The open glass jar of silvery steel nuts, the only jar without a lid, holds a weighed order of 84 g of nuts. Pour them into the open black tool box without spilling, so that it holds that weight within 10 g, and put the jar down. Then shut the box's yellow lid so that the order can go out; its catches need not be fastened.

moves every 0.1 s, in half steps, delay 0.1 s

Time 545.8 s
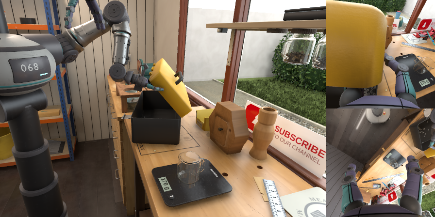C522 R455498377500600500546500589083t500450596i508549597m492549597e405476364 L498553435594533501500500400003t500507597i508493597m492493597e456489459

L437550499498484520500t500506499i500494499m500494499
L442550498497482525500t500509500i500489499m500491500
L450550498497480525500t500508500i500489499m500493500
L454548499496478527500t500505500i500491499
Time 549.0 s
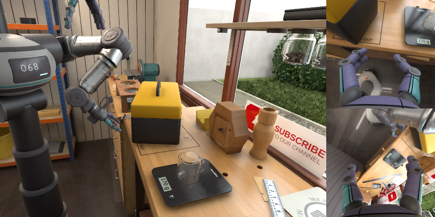C522 R454498377500600500546500589083t500450596i508549597m492549597e405476364 L463580406566571526536500407044t500528596i508472597m492473597e461512427

done
